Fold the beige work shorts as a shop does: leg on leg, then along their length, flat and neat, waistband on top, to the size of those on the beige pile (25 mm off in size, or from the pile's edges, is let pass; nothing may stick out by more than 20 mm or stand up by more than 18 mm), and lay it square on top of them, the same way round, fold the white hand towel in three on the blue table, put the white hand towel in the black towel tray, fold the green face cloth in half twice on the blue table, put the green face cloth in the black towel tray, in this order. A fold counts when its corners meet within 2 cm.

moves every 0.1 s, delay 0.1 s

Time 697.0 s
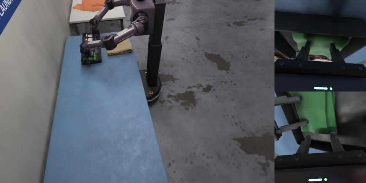C553 R391768581502582443498558582051e426689682 L375771565491582556401500484052e447680502

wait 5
R501499500
hold
hold
R501499501
R501499503
R501499504
R501499504500500501500
R502500503
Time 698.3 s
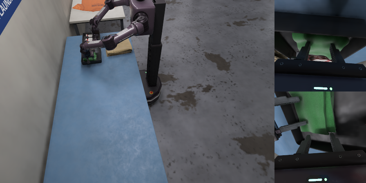C553 R390768582502582443498557582051e427688683 L375771565491582556401500484052e447680502

hold
R501501500
R501502500
R501503500
R501502500
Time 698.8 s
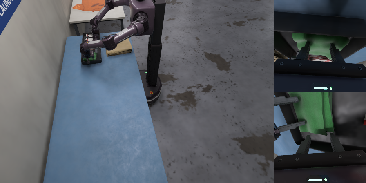C553 R391769582501582443497557582051e427689684 L375771565491582556401500484052e447680502

R501501498
R501500497
R501499495
R501499494
R501499495
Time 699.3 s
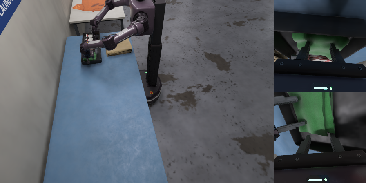C553 R391769581501582443497557582051e427689682 L375771565491582556401500484052e447680502

R501499496
hold
R501500499
hold
R501501500
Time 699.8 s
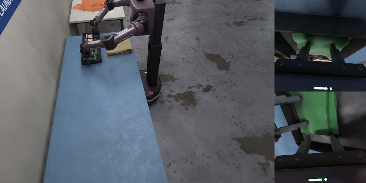C553 R391769579501582443497557582051e426690681 L375771565491582556401500484052e447680502

R501502501
hold
hold
R501500500
hold
hold
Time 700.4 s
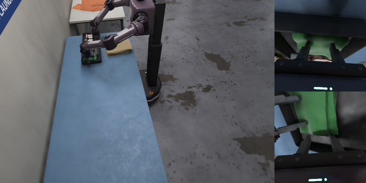C553 R391770579501582443497557582051e426690681 L375771565491582556401500484052e447680502

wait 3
R501500500
hold
hold
R501500500500500499500
R501500501
hold
R500500502
hold
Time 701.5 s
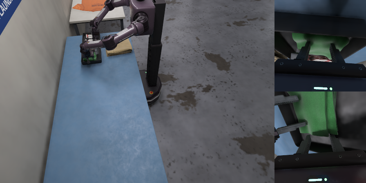C553 R391771579502582443498557582051e426690680 L375771565491582556401500484052e447680502

R501500502
R501499502
R501499503
R501499503
R501499503
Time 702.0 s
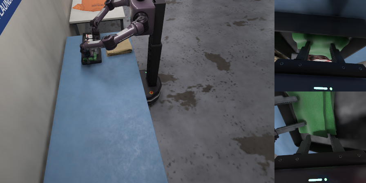C553 R390771580502582443498557582051e426690681 L375771565491582556401500484052e447680502

R501499502
R501499502
R500499503
hold
hold
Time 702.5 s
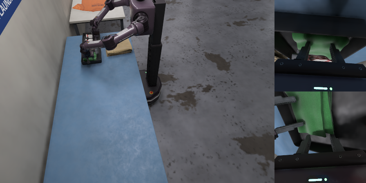C553 R390771582502582443498557582051e427690682 L375771565491582556401500484052e447680502

R501500500
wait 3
R501498500
R502496500
R501496500500501501500
R501497500
